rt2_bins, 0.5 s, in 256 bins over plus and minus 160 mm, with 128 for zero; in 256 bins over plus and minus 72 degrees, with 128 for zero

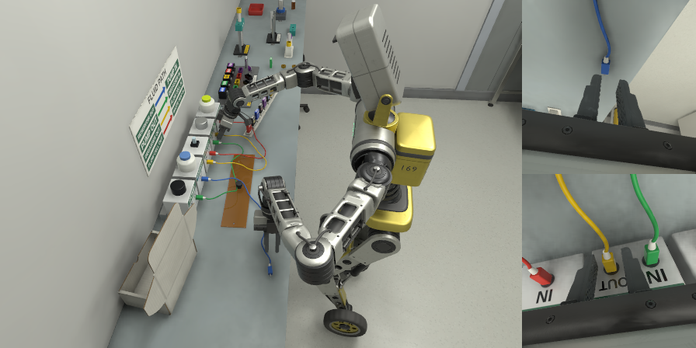R 653 -189 47, 42 6 -90, -13 99 0, 32. L 304 341 79, -7 41 -91, -98 -19 -1, 21. Base. Camera 168 928 1047, 18 -66 -72, -97 -24 -3

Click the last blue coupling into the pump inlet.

0 106 125 170 128 128 130 181 129 149 86 128 128 139 207 128 128 128
